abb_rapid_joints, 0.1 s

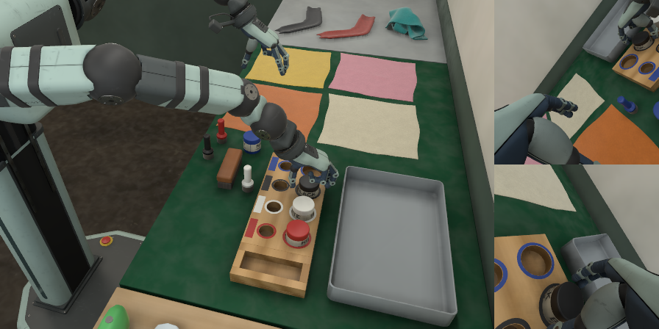R joints 98 -13 38 45 28 -10 -30, 661 51 50, 0 0 -100, 94 34 0, 62, tips 12 2 105, 20 76 106, 5 77 105, -8 34 55. L joints 150 -3 -25 122 -24 7 -11, 493 287 180, 0 0 -100, -100 0 0, 81, tips 13 11 103, 20 -89 104, 5 -89 105, -9 -34 56. Torso joints 738. Base. Camera 717 -619 681, -21 72 -66, 96 28 -1
T_ROB_R: MoveAbsJ [97.8,-13.0,38.1,45.5,27.6,-9.9,-30.0], vmax, fine, tool0;
T_ROB_R: g_MoveTo 61.9;
T_ROB_R: Set_thumb [12.3,2.1,104.7];
T_ROB_R: Set_index [19.5,76.3,105.7];
T_ROB_R: Set_middle [5.4,76.8,105.4];
T_ROB_R: Set_ring [-8.4,33.5,55.3];
T_ROB_L: MoveAbsJ [149.6,-2.8,-24.8,122.2,-24.1,6.9,-10.5], vmax, fine, tool0;
T_ROB_L: g_MoveTo 80.6;
T_ROB_L: Set_thumb [12.6,10.6,103.2];
T_ROB_L: Set_index [19.7,-88.9,104.3];
T_ROB_L: Set_middle [5.4,-89.4,105.3];
T_ROB_L: Set_ring [-8.6,-33.9,55.5];
Set_torso [737.8];
Set_base [0.0,0.0,0.0];

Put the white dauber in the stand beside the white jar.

T_ROB_R: MoveAbsJ [100.9,-12.3,39.0,47.9,28.6,-10.6,-29.4], vmax, fine, tool0;
T_ROB_R: g_MoveTo 62.3;
T_ROB_R: Set_thumb [12.3,2.2,104.7];
T_ROB_R: Set_index [20.0,75.9,105.6];
T_ROB_R: Set_middle [5.4,76.9,105.4];
T_ROB_R: Set_ring [-8.4,33.5,55.4];
T_ROB_L: Set_thumb [12.6,10.3,103.3];
T_ROB_L: Set_index [19.8,-89.0,104.3];
T_ROB_L: Set_middle [5.5,-89.5,105.3];
T_ROB_L: Set_ring [-8.6,-33.9,55.4];
Set_base [-0.1,-0.1,0.0];
